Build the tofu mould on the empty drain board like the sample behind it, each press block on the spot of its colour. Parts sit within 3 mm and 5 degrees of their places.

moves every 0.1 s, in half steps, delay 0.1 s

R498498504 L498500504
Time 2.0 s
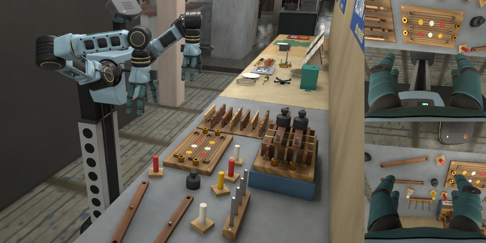C523 R466592498500600500531500595112t519434631i519566631m481566631r481434631e391551509 L509587582500600500469500405112t519566631i519434631m481434631r481566631e503546658

R497498502
R491498497500494500500
R480500489497486499500e487506502 L499498503
R468504478496476501500e475512503
R454508469496464501500e465518505
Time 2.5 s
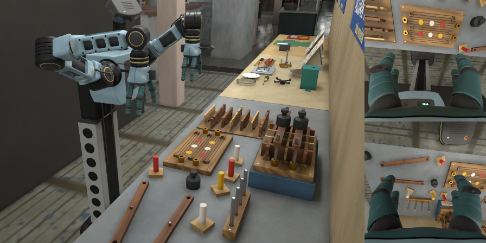C523 R464592497500600499527501596112t519434631i519566631m481566631r481434631e390552509 L509588582500600500469500405112t519566631i519434631m481434631r481566631e503546658

R439512462494452502500
R430518459494440502500
R424526458495430503500e446550503
R424536460498420504500e446560503
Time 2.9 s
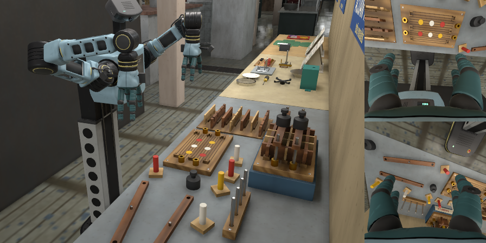C523 R455594490500600497501503600112t519434631i519566631m481566631r481434631e384555510 L509587582500600500469500405112t519566631i519434631m481434631r481566631e503546658

R426546466501410504500e451572500
R435556472501402504500e457578498
R445562480502394503500e468582496
R459564490502392503500e478584493
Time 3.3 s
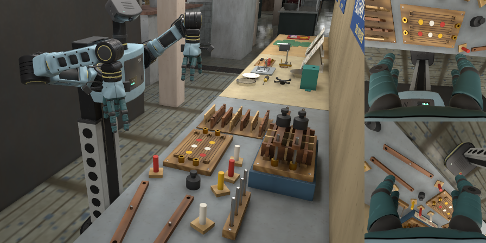C523 R444601484501600498454502589112t519434631i519566631m481566631r481434631e375566511 L509587582500600500469500405112t519566631i519434631m481434631r481566631e503546658

R472564498502390503500e487584492 L498500504
R485560503502394503500e493582490
R495554506501400502500e504574488
R504546509501408502500e508562487
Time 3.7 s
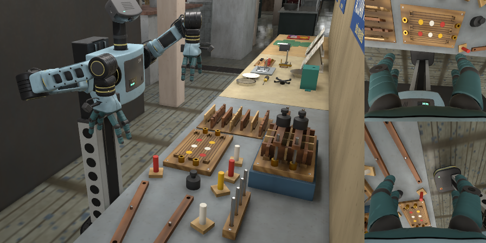C523 R439612483500600500412500548112t519434631i519566631m481566631r481434631e372579510 L509587582500600500469500405112t519566631i519434631m481434631r481566631e503546658

R508536512500420500500e510552490 Le499504496
R510526510500434500500e512542492
R508518509500452500500e508530494
R505510507500468500500e505518497
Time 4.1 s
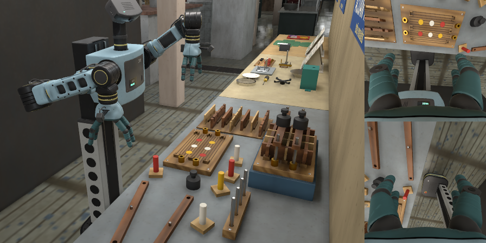C523 R441618484500600500400500507112t519434631i519566631m481566631r481434631e373588509 L509587582500600500469500405112t519566631i519434631m481434631r481566631e503547658

Re503510498
hold
R499500503
hold
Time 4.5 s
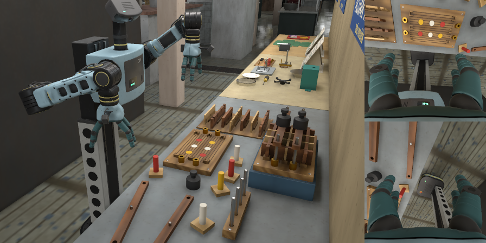C523 R441619485500600500400500497112t519434631i519566631m481566631r481434631e374590508 L509587582500600500469500405112t519566631i519434631m481434631r481566631e503547658

hold
hold
hold
R498496504
R497496507
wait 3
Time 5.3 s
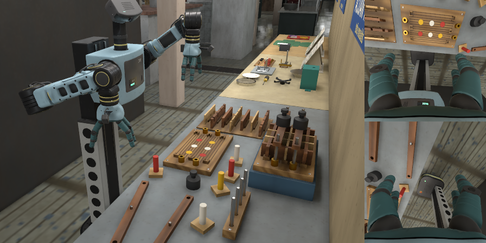C523 R441619485500600500400500497112t519434631i519566631m481566631r481434631e373590508 L509587582500600500469500405112t519566631i519434631m481434631r481566631e503547658

Rt500502500i500498500m500498500r500502500 L507506510500496500500t500498500i500502500m500502500r500497500
Rt500512500i500488500m500488500r500512500 L516518520500490500500t500488500i500512500m500512500r500488500
L536536541500478500500t500488500i500512500m500512500r500488500
R499498503t500511500i500489500m500489500r500511500 L553554558500468500500t500489500i500511500m500511500r500489500
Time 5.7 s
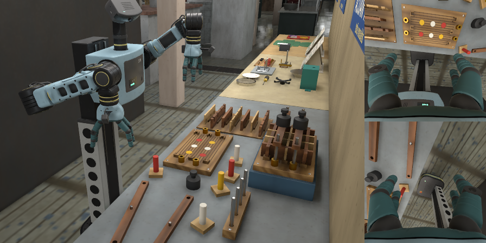C523 R441619485500600500400500497108t519438632i519562632m481562632r481438632e373590508 L510588583500600500471500404108t519562631i519437631m481437631r481562631e504547659

Rt500511499i500490499m500490499r500510499 L570570576500458500500t500489500i500511500m500511500r500489500
Rt500511500i500489500m500489500r500511500 L576580586500452500500t500489500i500511500m500511500r500489500e529524577
Rt500511500i500489500m500489500r500511500 L583586591500448500500t500489500i500511500m500511500r500489500e526526579
Rt500512500i500488500m500488500r500512500 L583588591500448500500t500489500i500511500m500511500r500489500
